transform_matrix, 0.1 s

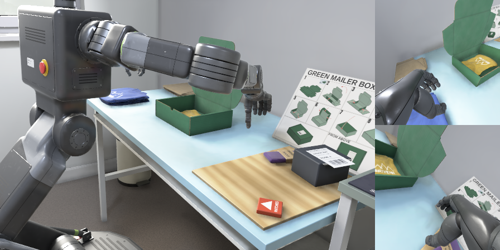R 476 -386 884, 20 6 -98, 92 32 21, 79, tips 15 1 124, 21 95 126, 4 95 125, -13 96 122, -28 97 106. L 491 310 919, -14 -41 -90, -95 33 0, 42, tips 15 -18 124, 21 -75 125, 4 -75 125, -12 -76 122, -28 -77 109. Base. Camera -470 -1013 1253, 67 66 -34, 71 -70 4
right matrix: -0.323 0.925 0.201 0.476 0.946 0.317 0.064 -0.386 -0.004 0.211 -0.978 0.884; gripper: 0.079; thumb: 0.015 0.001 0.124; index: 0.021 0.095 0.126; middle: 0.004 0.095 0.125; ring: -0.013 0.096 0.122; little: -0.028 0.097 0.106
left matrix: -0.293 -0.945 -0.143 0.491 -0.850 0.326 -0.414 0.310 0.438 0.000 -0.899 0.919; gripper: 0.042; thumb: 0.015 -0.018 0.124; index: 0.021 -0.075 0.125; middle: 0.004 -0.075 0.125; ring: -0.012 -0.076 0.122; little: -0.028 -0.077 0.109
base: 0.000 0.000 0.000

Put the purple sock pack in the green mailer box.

right matrix: -0.444 0.877 0.184 0.480 0.896 0.436 0.085 -0.414 -0.006 0.202 -0.979 0.881; gripper: 0.081; thumb: 0.015 -0.002 0.124; middle: 0.004 0.094 0.125; little: -0.028 0.096 0.107
left ring: -0.012 -0.075 0.122; little: -0.028 -0.078 0.109
